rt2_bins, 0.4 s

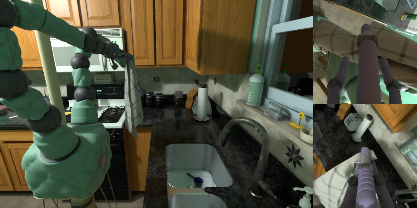R 304 216 820, 65 71 -27, 51 -14 85, 4. L 317 347 562, 28 -68 -68, 69 -36 63, 63. Camera 483 -767 842, -3 95 -30, 100 2 -2

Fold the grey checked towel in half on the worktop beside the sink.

0 127 127 128 128 128 128 255 106 110 125 129 127 173 125
